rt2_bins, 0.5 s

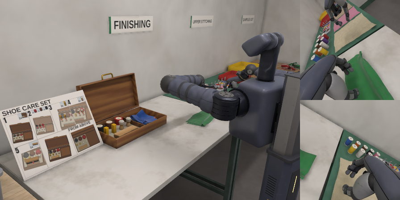R 548 -379 134, 8 9 -99, 99 9 9, 25, tips 15 27 124, 24 67 125, 6 67 125, -10 40 66, -22 39 59. L 525 -132 81, 0 -1 -100, -42 91 0, 44, tips 15 -17 124, 24 -76 126, 6 -77 126, -10 -40 66, -21 -39 60. Base. Camera -630 1065 680, 79 -52 -33, -55 -84 3

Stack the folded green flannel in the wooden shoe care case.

0 128 128 128 128 128 128 190 128 128 128 128 128 128 128 128 128 128 128 128 128 128 128 129 132 102 128 126 125 137 128 128 128 128 128 128 128 128 128 128 128 128 128 128 128 128 128 128
